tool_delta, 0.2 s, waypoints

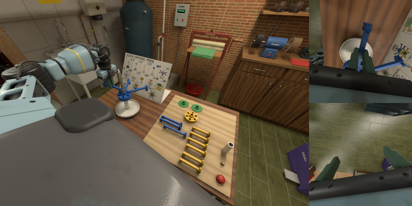R 517 227 -85, 0 100 1, 15 -1 99, 110. L -277 419 604, 1 100 0, 51 -1 86, 11. Base. Head 39 44. Camera 1424, 0 69 72, 100 0 0

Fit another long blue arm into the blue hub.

R500500500 L500500505500500500489 B500500500 E500500
